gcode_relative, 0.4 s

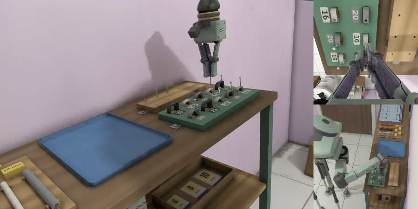R 603 -111 85, 0 0 -100, 100 0 0, 5. Base. Camera 150 525 268, 71 -62 -33, -68 -72 -13

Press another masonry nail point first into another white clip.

G91 G1 X0.0 Y0.3 Z-13.9 A0.0 B0.0 C0.3 S0.0
